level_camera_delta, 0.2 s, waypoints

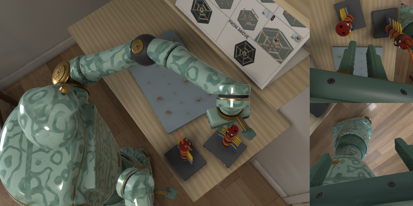R -125 894 71, 0 100 0, 10 0 -99, 110. L 122 829 264, 1 100 -4, -96 0 -28, 20. Base. Camera 1187, -10 92 39, 99 11 0

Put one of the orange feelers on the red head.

R500500500 L479492509499451501500 B500500500
